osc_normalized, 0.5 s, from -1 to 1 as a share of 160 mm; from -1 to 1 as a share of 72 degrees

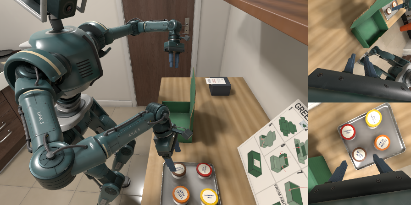R 496 -240 868, 27 -5 -96, -14 -99 1, 78. L 456 267 1013, 2 -48 -88, -74 -59 31, 26. Base. Camera 522 -664 1417, -17 80 -57, 98 16 -6

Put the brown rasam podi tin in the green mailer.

[0.065, 0.002, -0.324, 0.000, 0.000, 0.000, -0.42, 0.000, 0.000, 0.000, 0.000, 0.000, 0.000, 0.52, 0.000, 0.000, 0.000]
